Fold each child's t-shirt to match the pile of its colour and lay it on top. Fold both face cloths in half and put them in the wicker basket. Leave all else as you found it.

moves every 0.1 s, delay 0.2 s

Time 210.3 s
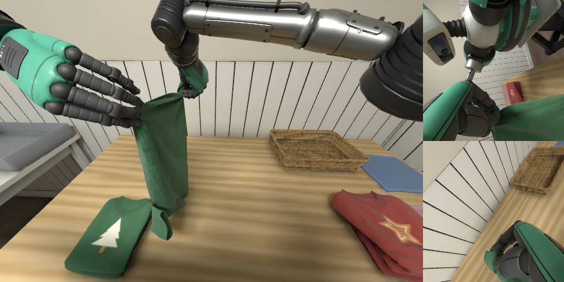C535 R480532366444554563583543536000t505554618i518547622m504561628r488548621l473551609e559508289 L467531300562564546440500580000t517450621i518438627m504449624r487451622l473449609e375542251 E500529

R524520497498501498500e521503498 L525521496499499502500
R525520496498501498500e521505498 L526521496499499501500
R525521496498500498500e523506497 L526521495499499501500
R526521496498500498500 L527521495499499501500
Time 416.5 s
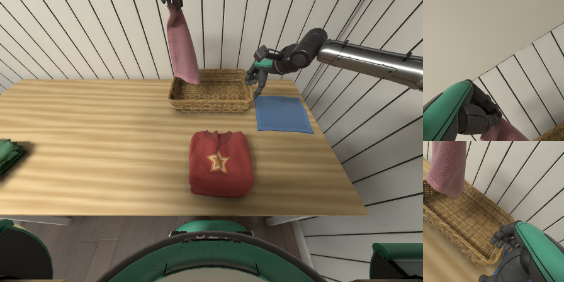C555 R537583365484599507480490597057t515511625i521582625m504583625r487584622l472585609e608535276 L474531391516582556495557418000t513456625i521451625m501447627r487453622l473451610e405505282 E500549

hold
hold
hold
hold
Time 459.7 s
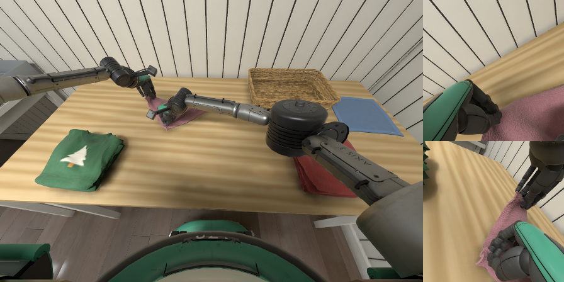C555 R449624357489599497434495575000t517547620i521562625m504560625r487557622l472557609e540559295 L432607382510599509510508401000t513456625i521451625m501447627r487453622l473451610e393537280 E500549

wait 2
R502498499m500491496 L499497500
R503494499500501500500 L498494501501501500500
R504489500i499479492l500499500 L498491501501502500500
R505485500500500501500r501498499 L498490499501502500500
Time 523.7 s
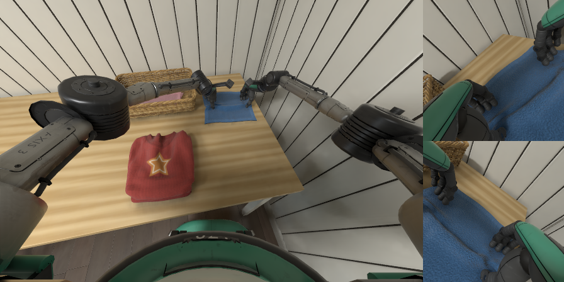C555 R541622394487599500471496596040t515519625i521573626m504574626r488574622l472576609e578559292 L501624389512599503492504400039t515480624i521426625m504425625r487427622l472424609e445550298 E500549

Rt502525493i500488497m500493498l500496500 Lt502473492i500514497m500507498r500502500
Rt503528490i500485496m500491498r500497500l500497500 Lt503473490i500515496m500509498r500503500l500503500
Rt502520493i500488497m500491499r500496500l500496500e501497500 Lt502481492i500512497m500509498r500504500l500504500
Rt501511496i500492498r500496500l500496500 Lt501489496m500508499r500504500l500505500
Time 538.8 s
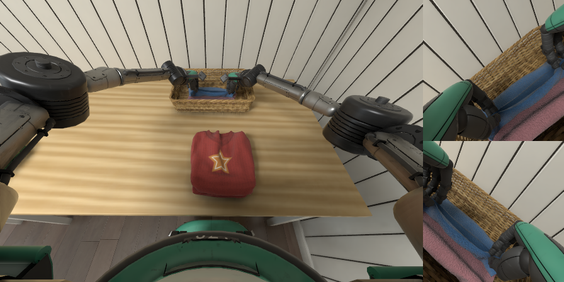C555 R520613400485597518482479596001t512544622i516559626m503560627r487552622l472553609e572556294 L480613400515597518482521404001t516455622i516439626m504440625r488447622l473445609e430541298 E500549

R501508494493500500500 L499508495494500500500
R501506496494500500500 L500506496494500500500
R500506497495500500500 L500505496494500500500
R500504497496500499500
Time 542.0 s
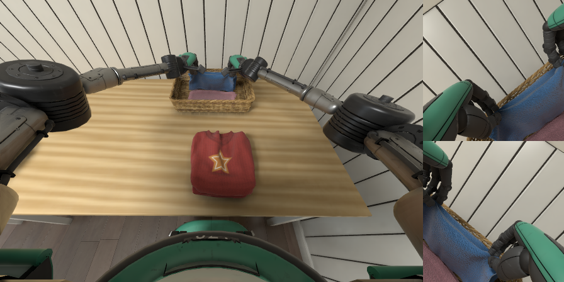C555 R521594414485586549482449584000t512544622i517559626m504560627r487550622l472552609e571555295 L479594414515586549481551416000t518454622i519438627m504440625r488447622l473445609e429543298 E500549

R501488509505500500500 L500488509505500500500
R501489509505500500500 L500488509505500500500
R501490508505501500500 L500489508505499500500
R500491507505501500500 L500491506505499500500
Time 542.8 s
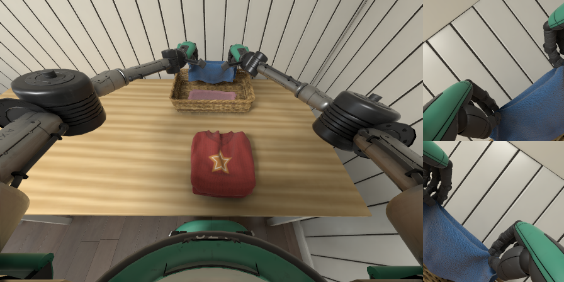C555 R521586420485579560482438577000t512544622i517559626m504560627r487550622l472552609e566555296 L479586420515579560481562423000t518454622i519438627m504440626r488447622l473445609e433546298 E500549

R501500499
hold
hold
hold
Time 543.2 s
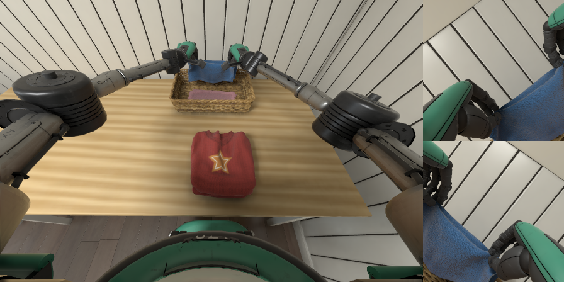C555 R521586420485579560481438577000t512544622i517559626m504560627r487550622l472552609e567555296 L479586420515579560481562424000t518454622i519438627m504440626r488447622l473445609e433546298 E500549

hold
hold
hold
hold
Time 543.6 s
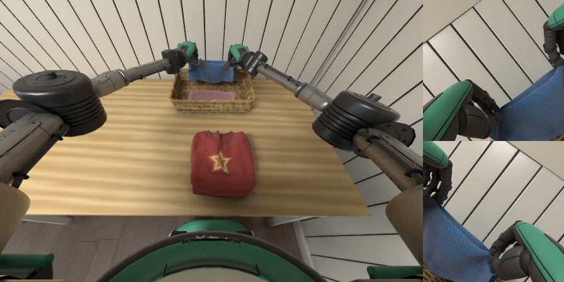C555 R521586420485579560482438577000t512544622i517559626m504560627r487550622l472552609e567555296 L479586420515579560482562424000t518454622i519438627m504440626r488447622l473445609e433546298 E500549

R500502500 L499502500
R500505500 L499505500
R500508499 L500508500
R501510499 L500510499
R501511500 L500510499
R501511500 L500510500
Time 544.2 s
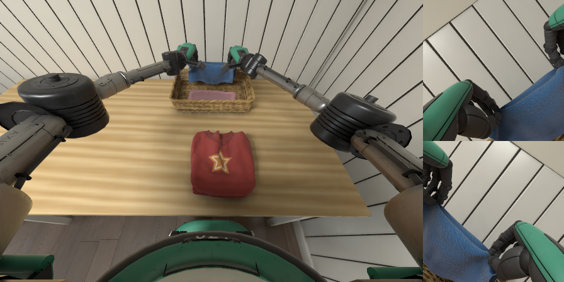C555 R521589420485579560481439577000t512544622i517559626m504560627r487550622l472552609e565557296 L479589421515579560482562423000t518454622i519438627m504440626r488447622l473445609e434549297 E500549

R500509500 L500510500
R500507499 L499508499
R500505498499501500500 L500506498499500500500
R501504497498501500500 L500503497497500500500
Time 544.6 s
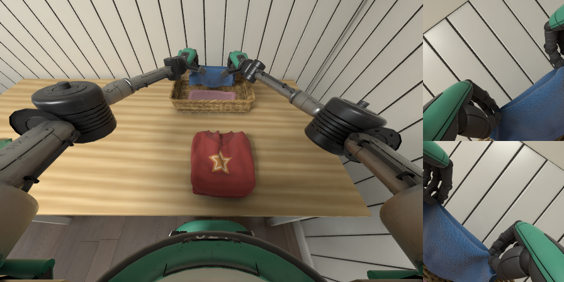C555 R520593420485579560482438577000t512544622i517559626m504560627r487550622l472552609e563559295 L479593420515579560482562424000t518454622i519438627m504440626r488447622l473445609e436552297 E500549

R501503495497500500500 L500501495497500500500
R501502493497500500500e511494501 L500502493497500500500e490491501
R500502491496500500500e513495500 L499503491497500500500
R500502490496500500500 L499502490496499500500
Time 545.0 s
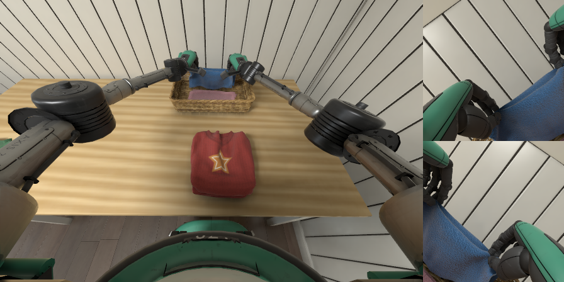C555 R521595419485581557482441579000t512544622i517559626m504560627r487550622l472552609e566558295 L480595419515581557481559421000t518454622i519438627m504440625r488447622l473445609e434550297 E500549

R500503490496500500500 L499502490496500500500
R501503490497500500500 L500503490496500500500
R501503491496500500500 L500504491496500500500
R501504492495500500500 L500503492495500500500
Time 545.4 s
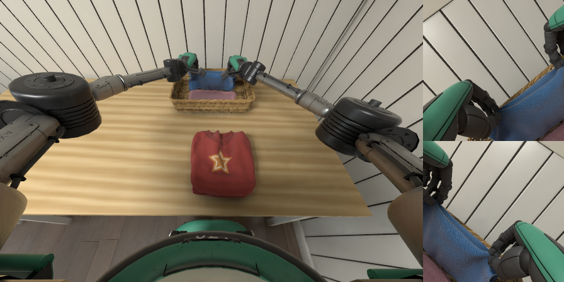C555 R521597414485584553482445582000t512544622i517559626m504560627r487550621l472552609e571558294 L479597414515584553482554418000t518454622i519438627m504440625r488447622l473445609e429546297 E500549

R500503492495500500500 L499504492495500500500
R500504491495500499500 L500504491495500500500
R500504491495500500500 L500505491494500500500i501524490r500501500
R500504492494500500500 L499505492494500500500
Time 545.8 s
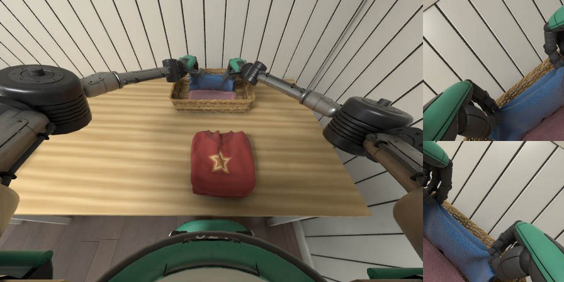C555 R521599411485587547482451585000t512544622i517559626m504560627r487550621l472552609e574556294 L479599411515587547482549415000t518454622i519438627m504440625r488447622l473445609e427543297 E500549

R501505492494500500500 L500505492495500500500t501474486
R500506492495500500500 L501505492495500500500l500501500
R499506492495500500500 L500505492495500500500m500509496e501490501
R500506492494500500500 L500506492494500500500
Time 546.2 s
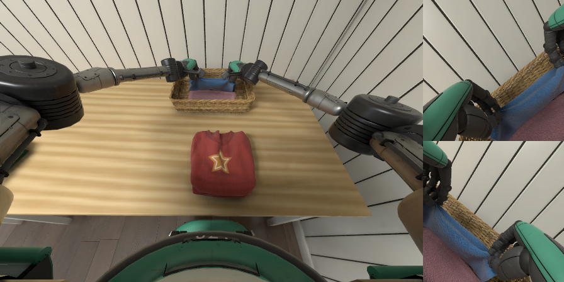C555 R521601407485591539482458589000t512544622i517559626m504560627r487550621l472552609e575555294 L479601407515591539482542411000t521455622i522438627m504442625r488448622l473445609e426540297 E500549

R500506492494500500500 L500506492494500500500
R500507493494500500500 L500507492494500500500
R500507493494500500500 L500507493494500500500i497524490
R499507493494500500500 L500507494494500500500t499473485
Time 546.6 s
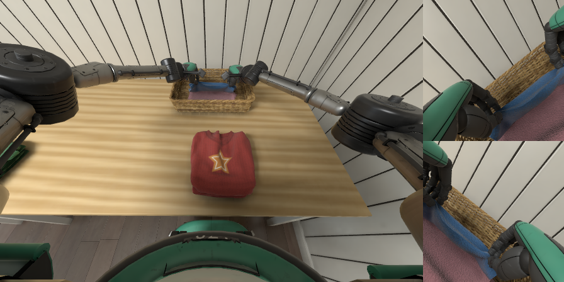C555 R521605403485594531482466592000t512544622i517559626m504560627r487550621l472552609e576555294 L479605403515594532482534408000t521455622i522438627m503444624r488448622l473446609e427537298 E500549

R500507494494500500500 L500508494494500500500e500503500
R501507494494500500500 L500508493494500500500e499505500
R501508494495500500500 L499509493494500500500
R500508495495500500500 L499507495495500500500
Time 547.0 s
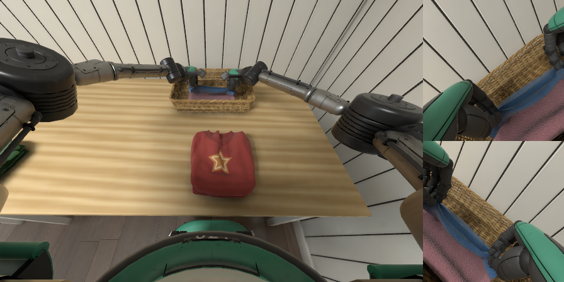C555 R521608400485596523482474595000t512544622i517559626m504559627r487550621l472552609e575554294 L480608400515596523482526405000t519454622i515439626m503445624r488448622l473446609e427537298 E500549

R500510494494500500500 L500509494495500500500
R501510494495500500500 L500509494495500500500
R501509495495500499500 L499510495495500500500
R501508496495500499500 L500509496495500500500
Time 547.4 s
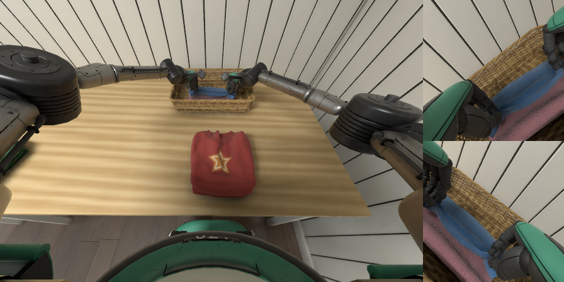C555 R520612397485598515481482597000t512544622i517559626m504559627r487550621l472552609e574555294 L479612398515598515482518403000t519454622i516439626m503445624r488448622l473446609e428539298 E500549

R500507496495500500500 L500507496495500500500
R500506497495500500500 L499506496495500501500
L499502498497500500500
R501501499
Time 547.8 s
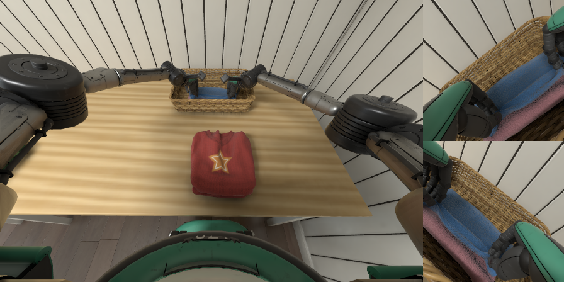C555 R521616395485599508481489598000t512544622i517559626m504559627r487550621l472552609e572556295 L479616395515599508482511402000t519454622i516439626m503445624r488448622l473446609e429542298 E500549

hold
R501501499499501500500
L500500500
R501500500500500500500
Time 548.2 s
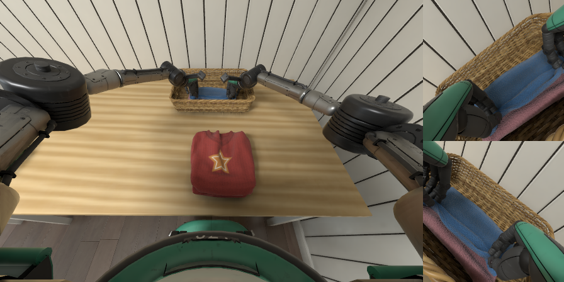C555 R521616395485599506481491598000t512544622i517559626m504559627r487550621l472552609e572556295 L479616395515599506482509402000t519454622i516439626m503445624r488448622l473446609e429542298 E500549

hold
hold
R500499500 L500498500t500474486i504522492
R500497500t506521490i503482493m501490495r500502500l500502500 L500496500t499482491i504520493m501504499r500499500l500499500
R500496499t504505498i504491497m500495497r500506500l500506500 L500495499t496498499i503511497m501500501r500495500l500495500
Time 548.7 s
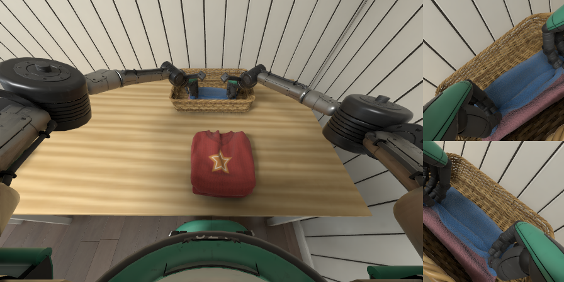C555 R521616395485599506481491598000t512544622i517559626m504559627r487550621l472552609e572556295 L479616395515599506482509402000t520454622i517439626m503445624r488448622l473446609e429542298 E500549

R500495499t503494501i503498499m500498498r500508500 L500495499t494509502i502504499m501496502r500493500l500493500
R500496499t501489502i502503499m500502499r500508500l500507500e502494501 L500495499t493513502i502501499m500493501r500492500l500493500
R500496499t501491502i501502499m500500499r500504500e502495501 L500496499t492511502i501503499m500495501r500497500l500497500
R500496499t500489501i500506500m500505500r500506500l500507500 L500497499t495512500i501496499m500494500r500495500l500495500
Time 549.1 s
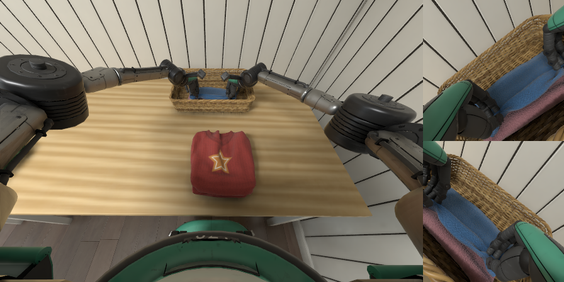C555 R521615395485599506482491598006t515538624i521558625m504559625r487558621l472558609e573554295 L479614395515599506482509402006t517462624i521441626m504442625r488441621l473439609e428541298 E500549

R499497499t500497500i500502500m500502500r500503500 L501498499t499503500i500498500m500498500r500498500l500497500
Rt500496500i500505501m500506500r500506500l500507500 L501497499t501504500i500494500m500495500r500494500l500494500
R500498500t500499500i500502500m500503500r500503500l500503500 Lt502500500m500498500r500497500l500497500
R500498499t500496500i500506500m500505500r500505500l500505500 L500498499t501504500i500494500m500495500r500494500l500495500
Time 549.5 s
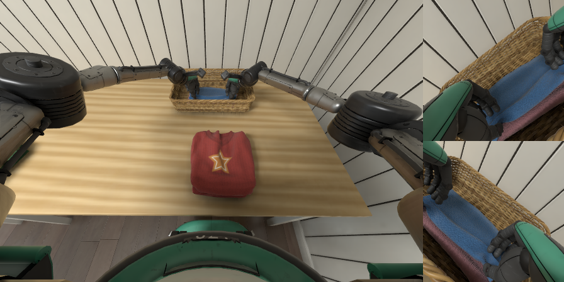C555 R521613395485599506482491598018t515530624i521563625m504563625r487563621l472565609e573554295 L479613395515599506482509402019t514471624i521438625m504437625r488437621l472435609e428540298 E500549

R500497499t500498500i500502500m500501500r500502500l500502500 L500498499t501501500i500498500m500498500r500498500l500498500
Rt500495500i500506500m500505500r500505500l500505500 L499497500t500505500i500495500m500495500r500495500l500495500
R500497500t500498500i500502500m500502500r500502500l500502500 L499498500t500502500i500498500m500498500r500498500l500498500
R500497499t500494500i500506500m500506500r500506500l500506500 L500497500t500506500i500495500m500494500r500495500l500494500
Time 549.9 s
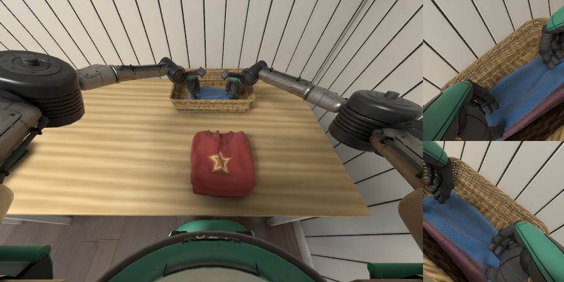C555 R521613395485599506482491598026t515526625i521567625m504567625r487568621l472570609e574553295 L479613395515599506482509402026t515474624i521432625m504432625r488432622l472430609e428540298 E500549

R500497499t500498500i500502500m500502500r500502500l500502500 Lt500502500i500498500m500498500r500498500l500498500
R500497500t500496500i500504500m500504500r500504500l501504500 L500497499t500504500i500496500m500496500r500496500l500496500
R500497500i500501500m500502500r500501500 L500497499i500498500m500499500r500498500l500498500
R500497500t500497500i500502500m500502500r500502500 L500496500t500503500i500498500m500498500r500498500l500498500
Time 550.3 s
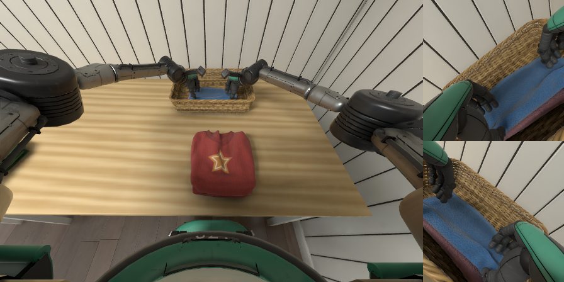C555 R521612394485599506482491598035t515522624i521572625m504572625r487573621l472574609e574553295 L479612394515599506482509402035t515478624i521428625m504428625r488428622l472426609e427539298 E500549

R500496500m500502500l500501500 L500496500i500499500r500499500l500498500
R500495500 L500495500r500499500l500499500
R500493500t500499500i500501500r500501500l500501500 L500493500i500499500m500499500r500499500l500499500
R501491500 L500491499m500499500e499492501
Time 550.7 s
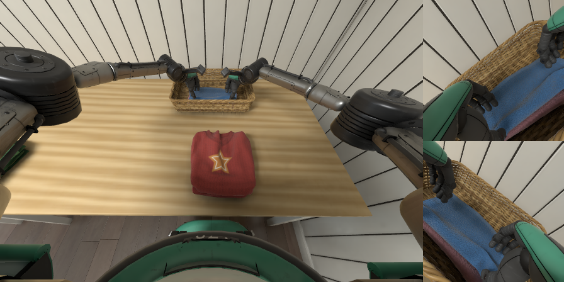C555 R521610394485599506482491598040t515520624i521574625m504575625r487574621l473576609e574552295 L479610395515599506482509402039t515480624i521426625m504426625r488425622l472423609e427538298 E500549

R501490499501500500500t500499500i500501500r500501500l500501500 L500491499t500501500m500499500r500499500l500499500
R500490499 L500490500m500499500
R500489500t500499500i500501500m500501500r500501500l500501500 L500489500t500501500i500499500m500499500r500499500
R500489500 L499489499501500500500
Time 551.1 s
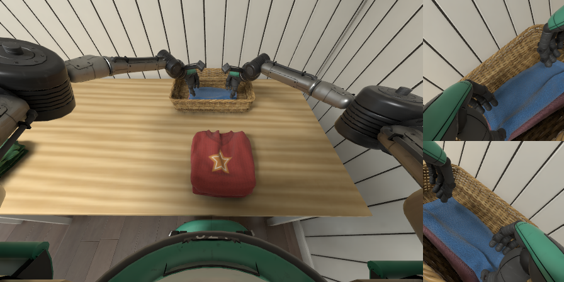C555 R521606394485599507482490598041t515519624i521575625m504575625r487575621l473577609e576551295 L479606394515599506482509402041t515481624i521425625m504425625r488424622l472422609e426535298 E500549

R500490500t500499500i500501500r500501500l500501500 L499490499t500501500m500499500r500499500l500499500
R501492500 L500492500
R501494500501500500500 L500493500
R500496500
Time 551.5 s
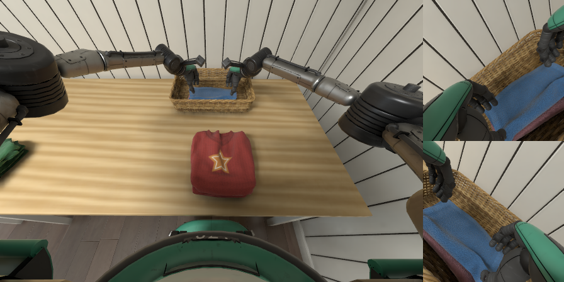C555 R521602394485599507482490598043t515518624i521576625m504576625r487576621l473578609e577549295 L479602394515599507482510402043t514482624i521425625m504424625r487424622l472422609e425533297 E500549

hold
hold
hold
hold
hold
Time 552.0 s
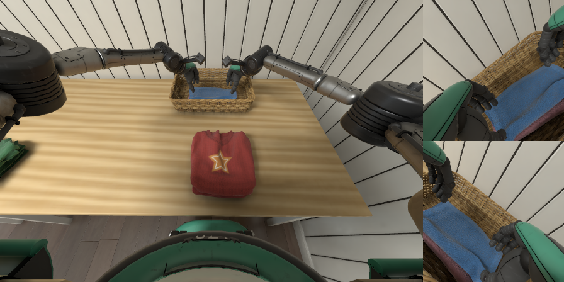C555 R521601394485599508482490598043t515518624i521576625m504576625r487576621l473578609e577549295 L479601394515599507482510402043t514482624i521425625m504424625r487423622l472422609e424533297 E500549

hold
R499500499
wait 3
R501495500t500497500i500502500m500502500r500502500l500503500 L499495499501500500500t501503500i500497500m500498500r500498500l500498500
R502491499 L498491499
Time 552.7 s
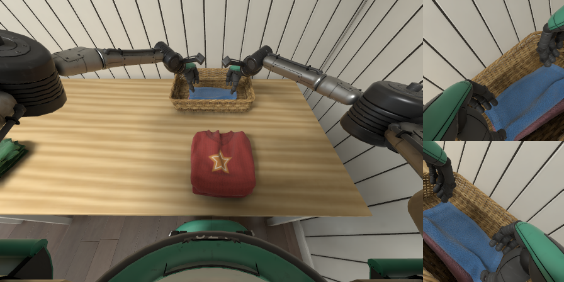C555 R521601394485599508482490598043t515518624i521576625m504576625r487576621l473578609e577549295 L479601394515599507482510402043t514482624i521425625m504424625r487423622l472422609e424533297 E500549

R503487498501500501500t500496500i500504500m500504500r501504500l500504500 L497487498501500500500t500504500i500496500m500496500r500496500l500496500
R504485498t501498500i500502500m500502500r501502500l500501500 L497485497t500502500m500498500r500498500l500498500
R504483499501501500500t501496500i500504500m500504500r500504500l500504500e507490499 L496483497501499499500t500504500i499496500m500496500r500496500l501496500
R504482498501501500500t500498500i500502500m500502500r500502500l500502500 L496482498t500502500i499498500m500498500r500498500l500498500
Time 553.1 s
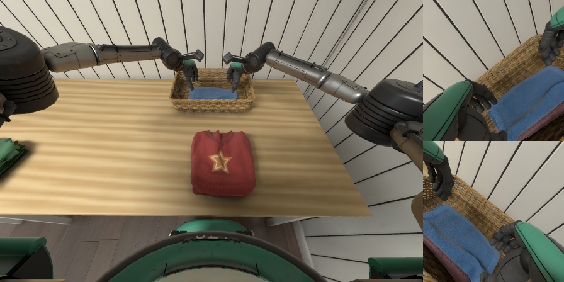C555 R522597394484598509482489598050t515514624i521579625m504579625r488580621l473582609e580548294 L478596394515599509482511402050t515486624i522421625m504420625r487420622l472418609e422530296 E500549

R504482498t500496500i500505500m500505500r500505500l500504500 L495484497t500505500i500496500m500496500r500495500l500496500e493489496
R506483498501500501500t500498500i500502500m500502500r500502500l500501500 L495484497501500500500t500502500i500498500m500498500r500498500l500498500e493488496
R506486497t500495500i500505500m501505500r500505500l500504500 L495486497t500505500i500496500m500496500r500496500l500496500
R507489497t500498500i500502500m501502500r500502500l500502500 L494488496501500499500t500502500i500498500m500498500r500498500l500498500
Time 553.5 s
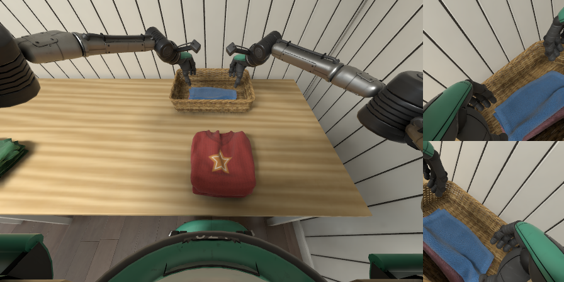C555 R524589393484598510483487598058t515511624i521583625m503584625r488584621l472586609e583544293 L476589393516598510483513402058t515490624i521417625m504417625r487416622l472414609e418525295 E500549

R507490497t500495500i500504500m500504500r500505500l501501500 L492490496t500505500i500495500m500495500r500495500l501499500
R509492496500500499500t500497500r500502500l500502499 L490493496500500501500t500502500i500498500m500498500r500498500l500498500
R513493496500499499500t500495500i499504500m500504500r500504500l500504499 L488494495t500505500i500496500m500495500r500496500l501498500
R516494495500499499500t500498500r500502500 L486494494499500501500t500503500m500497500l500498500
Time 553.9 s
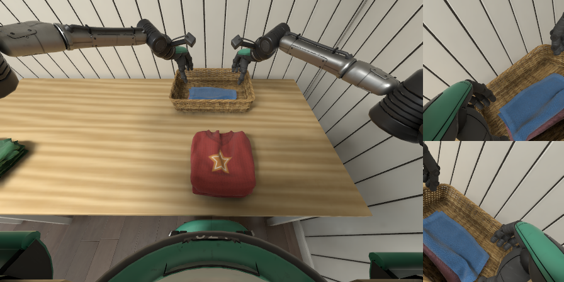C555 R527585392484598511483487598066t515506625i522587625m504587625r488588622l473588609e587542292 L472585391516598511483514402066t515494624i521412626m504412625r487412622l473411609e414523293 E500549

R518495494500499499500t500496500i500504500m500504500r500504500l500504499 L483493493499501501500t500505500i500495500m500496500r500495500l500496499
R519494493500499499500 L481494492t500503500i500497500r500497500
R522494493t500495500i500504500m500504500r500504500l500503499 L479495491500500501500t500504500i500496500m500496500r500496500l500495498e484494490
R524495493500499499500t500497500 L478495491500500501500e483494488
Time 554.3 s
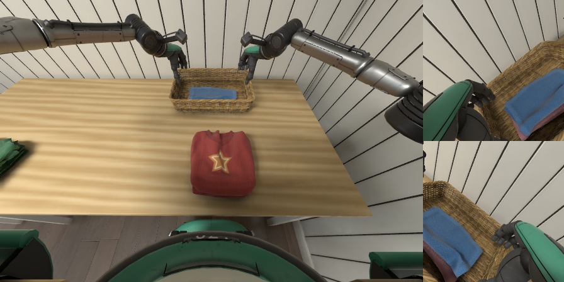C555 R535583389486598510481487597075t515502625i521592625m504592625r488592622l472593608e592542289 L465583388514598510482513402075t515498625i521408626m504408625r487407622l472407608e408521289 E500549

R525495492499499499500t500496500i500504500m500504500r500504500l500504498 L477494491t500504500i500496500m500496500r500496500l500497499e484496490
R525496492t500497500i500503500m500503500r500504500 L476497491499500501500m500497500l500498499
R526495492500500499500t500496500i500504500m500504500r500504500l500504498 L476495491499500502500t500504500i500496500m500496500r500496500l500497499
R526496492500499498500i500503500m500503500r500503500 L476496491r500497500
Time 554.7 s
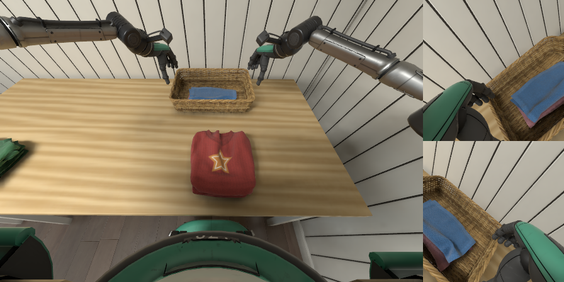C555 R545581386486599510480488597084t515497625i521596625m504596625r487596622l473595607e599541284 L455581385513599510482513402084t515503624i521404626m504404625r487403622l472403606e401520284 E500549

R525496492t500497500i500503500m500504500r500503500l499505498 L476496491500501501500t500503500i500497500m500496500r500496500l500497498
R524496492499499499500t500497500i500503500m500503500r500503500l499505498e512495489 L477496491t500503500i500497500r500497500l500497499
R523496493t500497500i500503500m500504500r500504500 L478497492499500501500t500503500i500497500m500497500r500497500l500497499
R522496494500499499500t500497500i500502500l500503498 L479497493499500501500t501503500i500498500m500497500r500497500l500497499
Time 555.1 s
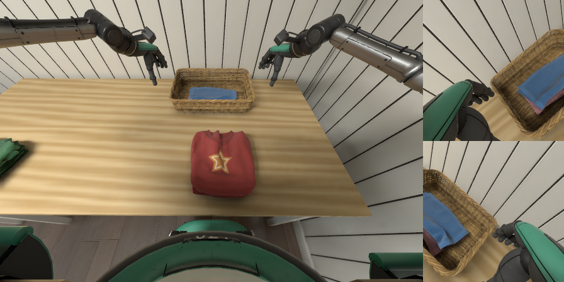C555 R556579383488599509479489597093t515493624i521601625m504600626r487600622l472599605e605540279 L445579381511599510481512403092t515507624i521399626m504400626r487399622l472400605e394520279 E500549

R520498494t500497499i500502499m500503499r500503500l500503498 L482498493t501503499i500498499m500496499r500497500l500498499
R517498494500499499500i500502499m500503500r500503500l500504498 L484497494500501501500i500498499m501497500r500497500
R514497495t500497499i500503499m500504500r500503500l499505497 L486497495t500502499i500497499m501497500r500497500l500498499
R512497496499500499500r500502500 L489498496499500501500
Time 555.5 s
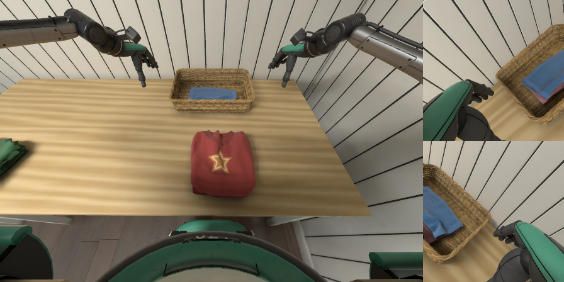C555 R565578380489599509477489597096t515490624i521601626m504604625r487605622l473600604e609540275 L437578378510599509480511403096t516511623i521397625m504396625r487395622l472397603e389521274 E500549

R507499498499500499500m500501500 L494499497m500499500
Lt501501500
R500500500 Lt500501500
hold
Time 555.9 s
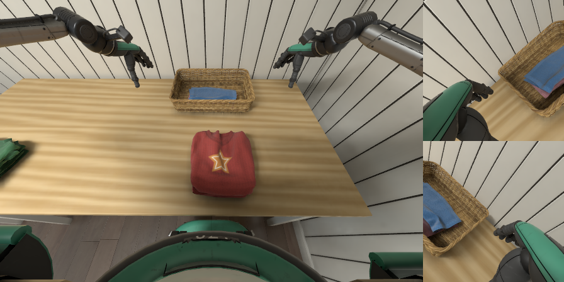C555 R569578379490599508477490597096t515488623i521605624m504606625r487607622l473601604e610539273 L433578377509599509480510403096t516512623i521394624m504394625r487393622l472396602e388521273 E500549

hold
hold
hold
hold
